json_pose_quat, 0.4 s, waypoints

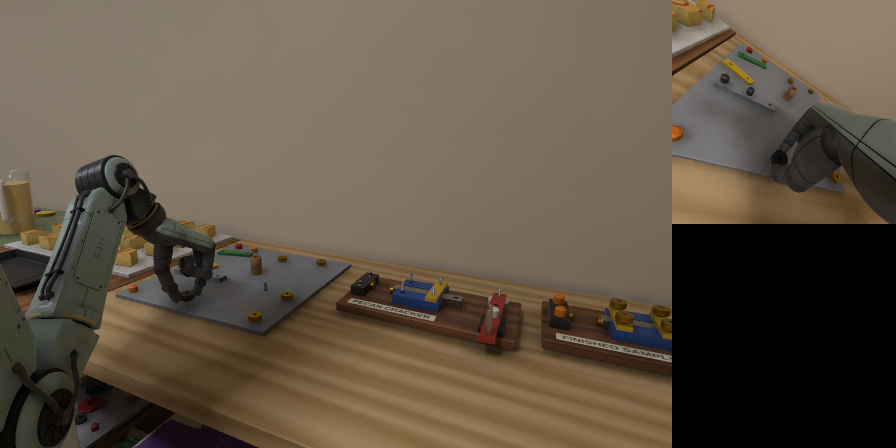R 515 155 42, 0 0 -100, 96 -27 0, 11, tips 20 34 148, 21 76 150, 9 52 77, -14 50 69. Base. Camera -17 -432 362, 87 43 -24, 44 -90 0
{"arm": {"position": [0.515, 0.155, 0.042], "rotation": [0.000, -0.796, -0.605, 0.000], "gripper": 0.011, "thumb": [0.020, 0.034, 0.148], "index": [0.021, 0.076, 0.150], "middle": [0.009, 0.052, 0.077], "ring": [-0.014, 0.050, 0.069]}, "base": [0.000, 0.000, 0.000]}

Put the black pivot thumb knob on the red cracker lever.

{"arm": {"position": [0.541, 0.100, 0.088], "rotation": [0.001, -0.796, -0.605, 0.001], "gripper": 0.000, "thumb": [0.021, 0.047, 0.145], "index": [0.023, 0.062, 0.146], "middle": [0.009, 0.054, 0.076], "ring": [-0.014, 0.052, 0.068]}}
